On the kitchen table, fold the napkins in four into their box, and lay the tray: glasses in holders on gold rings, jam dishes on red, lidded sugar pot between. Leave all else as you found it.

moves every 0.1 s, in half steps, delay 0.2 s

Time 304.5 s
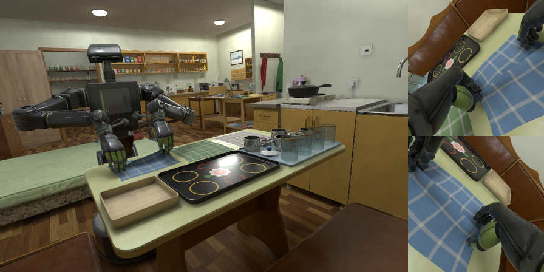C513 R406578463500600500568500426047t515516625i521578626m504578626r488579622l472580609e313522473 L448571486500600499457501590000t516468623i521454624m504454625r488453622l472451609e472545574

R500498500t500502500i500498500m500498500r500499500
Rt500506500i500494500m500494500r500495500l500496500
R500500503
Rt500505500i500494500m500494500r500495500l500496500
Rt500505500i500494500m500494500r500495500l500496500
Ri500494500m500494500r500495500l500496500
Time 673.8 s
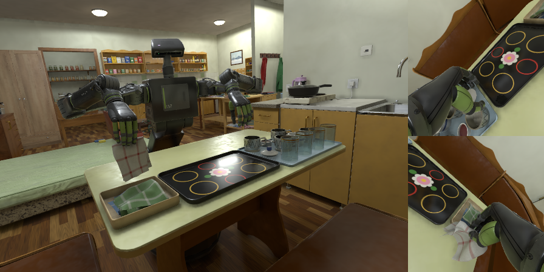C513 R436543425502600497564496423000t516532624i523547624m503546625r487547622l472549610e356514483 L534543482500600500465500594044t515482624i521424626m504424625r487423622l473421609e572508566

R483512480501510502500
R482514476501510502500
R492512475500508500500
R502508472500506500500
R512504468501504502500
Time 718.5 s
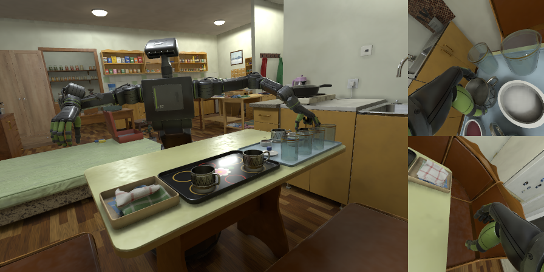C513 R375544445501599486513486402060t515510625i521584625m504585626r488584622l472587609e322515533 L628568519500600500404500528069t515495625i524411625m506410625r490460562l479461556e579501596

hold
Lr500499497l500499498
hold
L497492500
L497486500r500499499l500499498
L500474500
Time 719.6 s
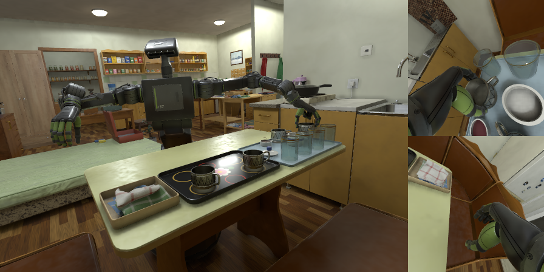C513 R375544445501599486513486402060t515510625i521584625m504585626r488584622l472587609e322515533 L628559519500600500404500528069t515495625i524412626m506411625r490458556l478459551e578500598

L482458492500506500500
L466468485500512500500e500508503
L448478477500518500500
L434488470500524500500
L424494468500526500500
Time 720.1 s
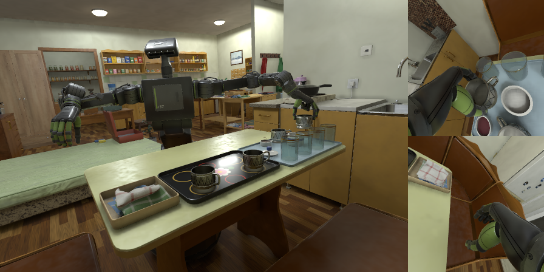C513 R375544445501599486513486402060t515510625i521584625m504585626r488584622l472587609e322515533 L622549516500600500406500534069t516495624i524412626m506411625r490458556l478459551e578500599

L419496465500528500500
L417498464501528502500
L417498464501528502500
L419498462498528501500
L419498462498528501500
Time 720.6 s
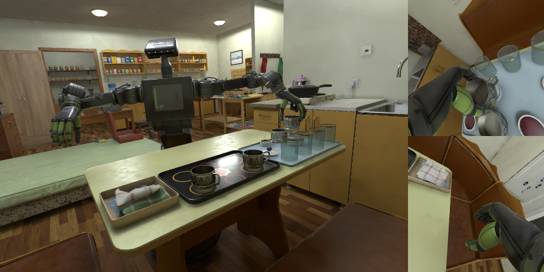C513 R375544445501599486513486402060t515510625i521584625m504585626r488584622l472587609e322515533 L600548506500600500419500558069t516495624i524412626m506411625r490458556l478459551e578500598

L419500462501528502500
L418500461501526502500
L418500458500526500500
L419500457500526500500
L419502457498524501500
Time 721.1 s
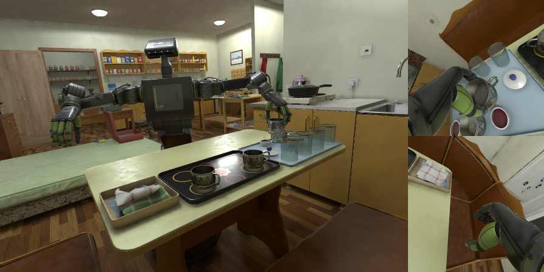C513 R375544445501599486513486402060t515510625i521584625m504585626r488584622l472587609e322515533 L580548497500600500434500575069t516495624i524412626m506411625r490458556l478459551e580502592

L419502457498524501500
L421502458500524500500
L421500458500524500500t500476498r500499499l500499500
L421500458498524501500
L421502458498524501500
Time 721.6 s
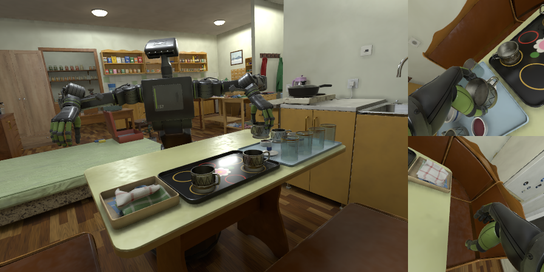C513 R375544445501599486513486402060t515510625i521584625m504585626r488584622l472587609e322515533 L559549485500600500453500588069t516495624i524412626m506411625r490458556l478459551e582505577

L418502458500524500500
L419500457500524500500e488510423
L419500457500526500500
L421500458498526501500
L421504458498522501500
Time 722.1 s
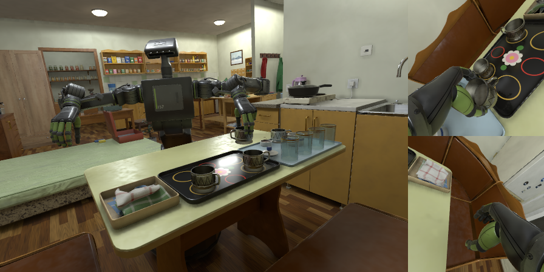C513 R374544445501599486513486402060t515510625i521584625m504585626r488584622l472587609e322516533 L537550473500600500474500597069t515495624i524412626m506411625r490457556l478458551e580510558

L422504457500520500500
L426506458500518500500
L429506456498516501500
L429508456498514501500
L432508456500514500500
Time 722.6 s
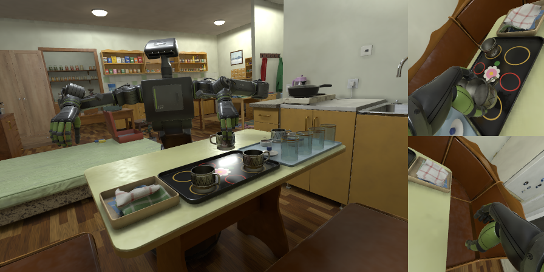C513 R374544445501599486513486402060t515510625i521584625m504585626r488584622l472587609e322516533 L516552461500600500493500600069t515495624i524412626m506411625r490457556l478458551e573513538

L432508456500514500500
L432508456497514500500
L433508457497512500500
L436508458498512501500e449502451
L436508458498512501500
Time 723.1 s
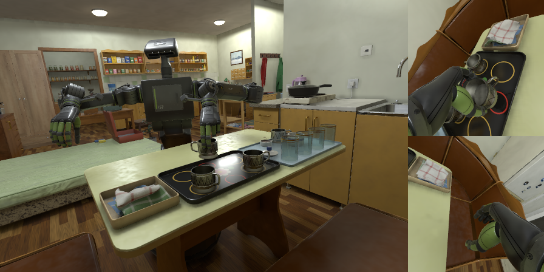C513 R374544445502599486513486402060t515510625i521584625m504585626r488584622l472587609e322516533 L498555448500600500506500600069t515495624i524412626m506411625r490457556l478458551e561517521

L440510459498510501500
L448514465498508501500t502475498i498512499
L459516472500506500500
L470518478
L478516484
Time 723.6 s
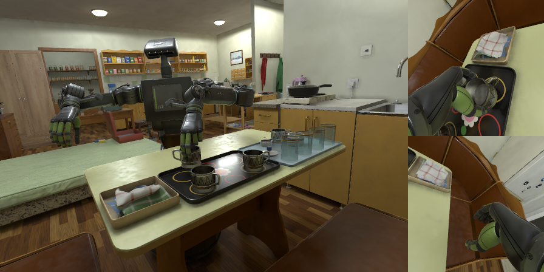C513 R374544445502599486513486402060t515510625i521584625m504585626r488584622l472587609e322515533 L482559437500600500516500599069t515495624i524412625m506411625r490457556l478458551e547518509

L488510492
L493506495
hold
hold
hold
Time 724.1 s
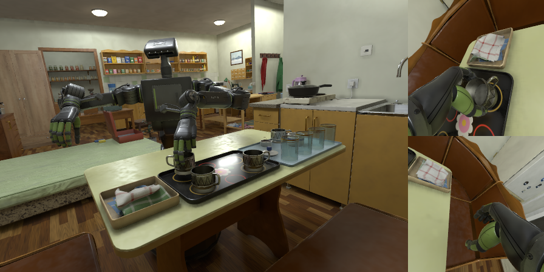C513 R374544445502599486513486402060t515510625i521584625m504585626r488584622l472587609e322515533 L477562433500600501516499599069t516495624i523412625m506411625r490457556l478458551e541520506

hold
hold
L505498503
hold
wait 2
L500498503
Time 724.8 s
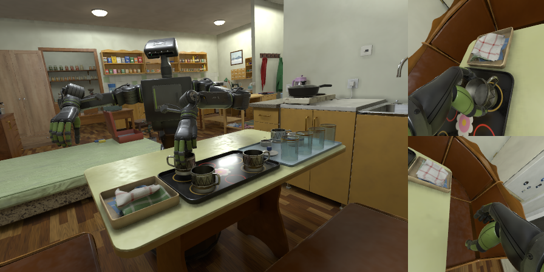C513 R374544445502599486513486402060t515510625i521584625m504585626r488584622l472587609e322515533 L478563433500600500516500599069t516495624i523412625m506411625r490457556l478458551e542520506

L498502501
L499508498t500476498
L499510498
L500508500
L501506502
L501506502
L501506502
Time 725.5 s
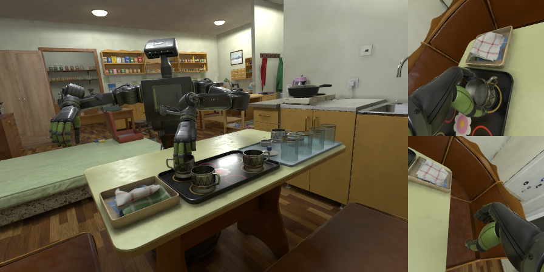C513 R374544445502599486513486402060t515510625i521584625m504585626r488584622l472587609e322515533 L477565433500600501516499599069t515495624i523412625m506411625r490457556l478458551e541522506

L501504502
L501502502
L501502502
L501502502
L503502503
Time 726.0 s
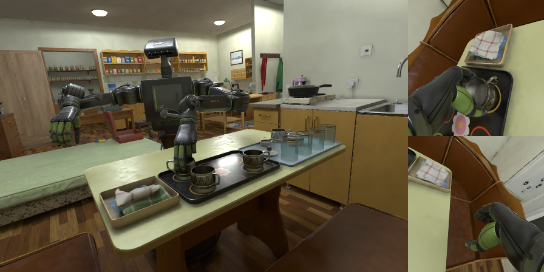C513 R374544445502599486513486402060t515510625i521584625m504585626r488584622l472587609e322515533 L477567433500600501516499599069t515495624i523412625m506411625r490457556l478458551e541523506

L503502503
L503504503
L501506502500500500500
L501498502
hold
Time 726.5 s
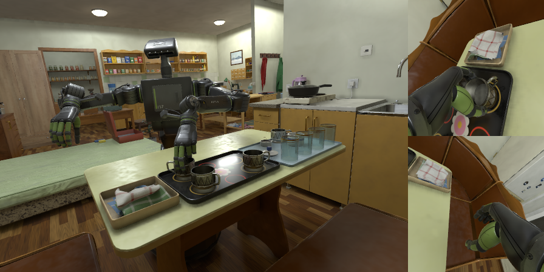C513 R374544445502599486513486402060t515510625i521584625m504585626r488584622l472587609e322515533 L477567433500600500516500599069t515496624i523412625m506411625r490457556l478458551e541523506

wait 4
Lt501484499i500508500m500508499
Lt500496500i500502500m500502500
Lt500501500i500498500m500498500
Lt500503500i500496500m500496500
Lt500506500i500492500m500493500r500501501l500500501
Lt500512500i500491501m500488500r500502504l501502503
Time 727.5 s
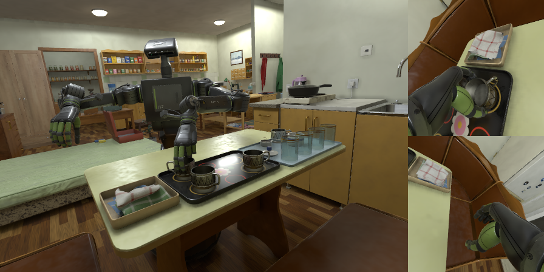C513 R374544445502599486513486402060t515510625i521584625m504585626r488584622l472587609e322515533 L477567433500600500516500599074t515498624i524410625m506409625r490457556l478458551e541523506

Lt500508500i500493500m500491500l501502506
Li500495500m501496500r500501506l500501503
Lr500501505l501502503
Lr500501504l501502503
L501496502r500500502
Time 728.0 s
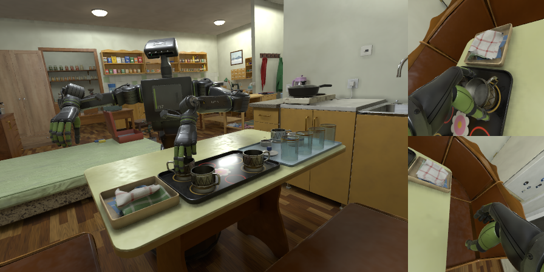C513 R374544445502599486513486402060t515510625i521584625m504585626r488584622l472587609e322515533 L477568433500600500516500599095t515508624i524399625m506398625r490459562l478460555e541523506

L501492502r500500502
L503484503l500499501
L503476503
L503468503r500500501l500499501
L508462506
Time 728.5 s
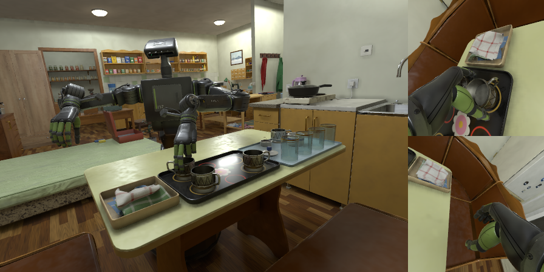C513 R374544445502599486513486402060t515510625i521584625m504585626r488584622l472587609e322515533 L477565433500600500517500599095t515508624i524398625m507399625r490460566l479461559e541522506

L519462515
L532468528
L546478540500502500500
L562486552
L573490561
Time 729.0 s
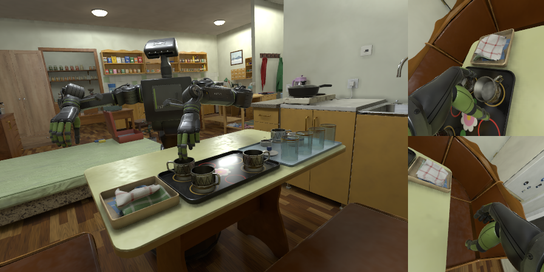C513 R374544445502599486513486402060t515510625i521584625m504585626r488584622l472587609e322515533 L483557438500600500517500599095t515508624i524398625m507399625r490460566l479461559e548519510

L572492564e571488563
L571494563
L574494563500502500500
L571492563
L571494563503502500500
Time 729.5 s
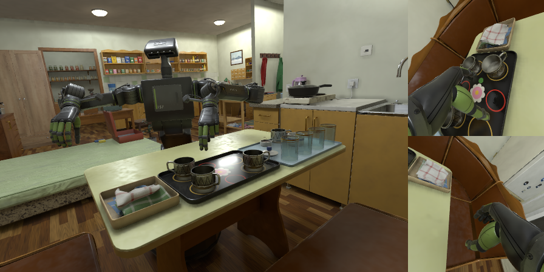C513 R374544445502599486513486402060t515510625i521584625m504585626r488584622l472587609e322516533 L500555453500600499517501598095t515508624i524398625m507399625r490460566l479461559e563517523

L573492561
L574494563
L574494566500502500500
L572492564
L574492563
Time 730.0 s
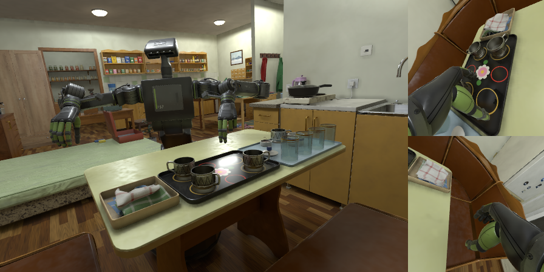C513 R374544445502599486513486402060t515510625i521584625m504585626r488584622l472587609e322516533 L520554470500600500519500598095t515508624i524398625m507399625r490460566l479461559e577514546

L573494561
L570494561501502502500
L574496560
L576498559502502499500
L576500559502504499500
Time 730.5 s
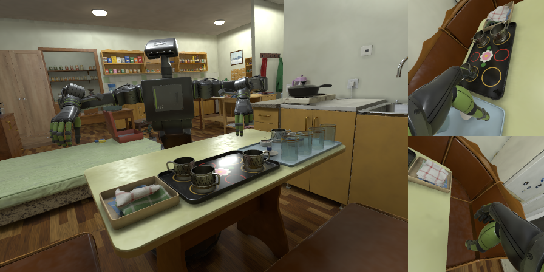C513 R374544445502599486513486402060t515510625i521584625m504585626r488584622l472587609e322516533 L539552486500600500520500598095t515508624i524398625m507399625r490460566l479461559e582507574

L573500556e483478581
L576502556500502500500e480488574
L576502556500502500500e477486568
L574502557500502500500e476488561
L574500557500504500500e477492555
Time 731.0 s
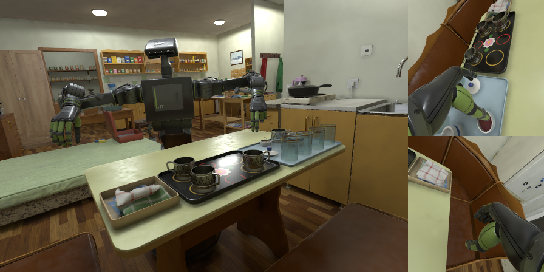C513 R375544445502599486513486402060t515510625i521584625m504585626r488584622l472587609e322516533 L562553504500600500523500597095t515508624i524398625m507399625r490460566l479461559e577499601

L576500556e478502548
L573502553
L566504548503502500500
L560508544
L552512535500502500500
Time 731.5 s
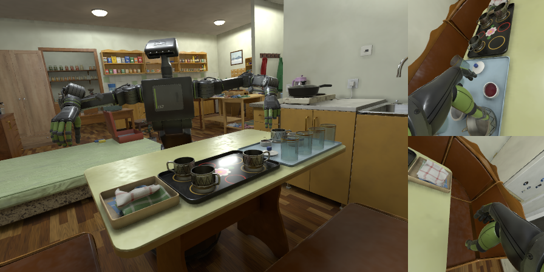C513 R375544445502599486513486402060t515510625i521584625m504585626r488584622l472587609e322515533 L581554518500600500525500597095t515508624i524398625m507399625r490460566l479461559e571499613

L545512527
L537512521
L526512514
L516508510
L510504505
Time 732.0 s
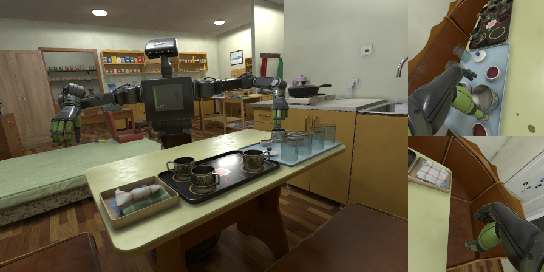C513 R375544445502599486513486402060t515510625i521584625m504585626r488584622l472587609e322515533 L592557525499600500525500597095t515508624i524398625m507399625r490460566l479461559e570501615

L505500503
hold
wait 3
L497500497
L496500495
hold
